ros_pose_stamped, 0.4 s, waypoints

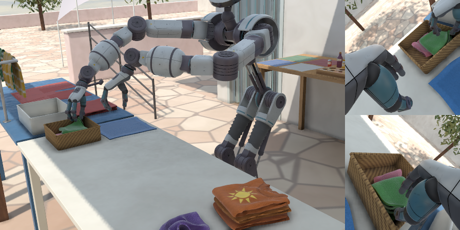R 994 -213 91, 12 9 -99, 82 55 15, 37, tips 21 29 153, 30 86 154, 6 86 154. L 872 51 195, -5 1 -100, -97 22 5, 57, tips 21 -19 153, 30 -96 155, 6 -97 155. Base. Camera 1638 1887 747, -48 -82 -30, -85 52 -5
right_pose: {position: {x: 0.9940, y: -0.2131, z: 0.0909}, orientation: {x: 0.471, y: 0.879, z: 0.067, w: 0.033}}
right_gripper: {position: 0.0367}
right_thumb: {thumb_x: 0.0211, thumb_y: 0.0292, thumb_z: 0.1530}
right_index: {index_x: 0.0298, index_y: 0.0863, index_z: 0.1544}
right_middle: {middle_x: 0.0057, middle_y: 0.0861, middle_z: 0.1543}
left_pose: {position: {x: 0.8724, y: 0.0507, z: 0.1945}, orientation: {x: 0.625, y: -0.780, z: -0.019, w: 0.017}}
left_gripper: {position: 0.0566}
left_thumb: {thumb_x: 0.0211, thumb_y: -0.0194, thumb_z: 0.1534}
left_index: {index_x: 0.0298, index_y: -0.0963, index_z: 0.1547}
left_middle: {middle_x: 0.0058, middle_y: -0.0966, middle_z: 0.1547}
base: {forward: 0.0000, left: 0.0000, turn_left: 0.000}

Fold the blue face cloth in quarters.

right_pose: {position: {x: 0.9725, y: -0.2208, z: 0.1290}, orientation: {x: 0.461, y: 0.883, z: 0.082, w: 0.041}}
right_gripper: {position: 0.0368}
right_thumb: {thumb_x: 0.0210, thumb_y: 0.0293, thumb_z: 0.1530}
right_index: {index_x: 0.0298, index_y: 0.0864, index_z: 0.1544}
right_middle: {middle_x: 0.0057, middle_y: 0.0860, middle_z: 0.1543}
left_pose: {position: {x: 0.8684, y: 0.0486, z: 0.1906}, orientation: {x: 0.629, y: -0.777, z: -0.019, w: 0.013}}
left_gripper: {position: 0.0564}
left_thumb: {thumb_x: 0.0211, thumb_y: -0.0195, thumb_z: 0.1534}
left_index: {index_x: 0.0299, index_y: -0.0965, index_z: 0.1549}
left_middle: {middle_x: 0.0060, middle_y: -0.0970, middle_z: 0.1541}
base: {forward: 0.0001, left: 0.0000, turn_left: 0.000}
